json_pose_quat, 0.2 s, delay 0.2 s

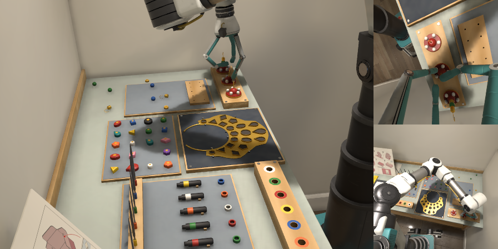R -413 -249 52, 15 9 -99, -84 -51 -17, 8, tips 0 0 199, 13 8 146, -14 8 146. Base. Camera 787 -717 658, -83 21 -53, 27 96 -4
{"arm": {"position": [-0.413, -0.249, 0.052], "rotation": [0.075, -0.868, 0.490, -0.043], "gripper": 0.008, "thumb": [0.000, 0.000, 0.199], "index": [0.013, 0.008, 0.146], "middle": [-0.014, 0.008, 0.146]}, "base": [0.000, 0.000, 0.000]}

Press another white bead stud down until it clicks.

{"arm": {"position": [-0.422, -0.246, 0.061], "rotation": [0.075, -0.868, 0.490, -0.044], "gripper": 0.009, "thumb": [0.000, 0.000, 0.200]}}
